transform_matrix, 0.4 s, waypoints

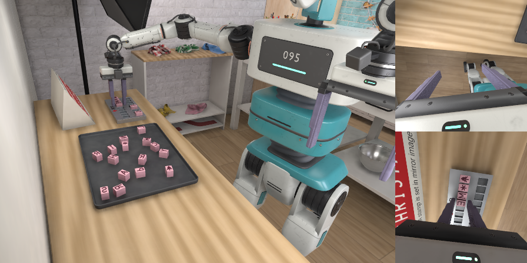R 300 -707 35, 0 0 -100, -97 22 0, 38. L 290 241 255, 0 0 -100, 4 -100 0, 128. Base. Camera 810 375 530, -60 -64 -48, -75 66 6
right matrix: -0.223 -0.975 0.002 0.300 -0.975 0.223 -0.002 -0.707 0.001 -0.003 -1.000 0.035; gripper: 0.038
left matrix: 0.999 0.036 0.002 0.290 0.036 -0.999 0.001 0.241 0.002 -0.001 -1.000 0.255; gripper: 0.128
base: 0.000 0.000 0.000

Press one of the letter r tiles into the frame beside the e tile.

right matrix: -0.175 -0.985 0.003 0.307 -0.985 0.175 -0.001 -0.698 0.001 -0.003 -1.000 0.064
left matrix: 0.999 0.036 0.001 0.290 0.036 -0.999 0.001 0.241 0.002 -0.001 -1.000 0.255
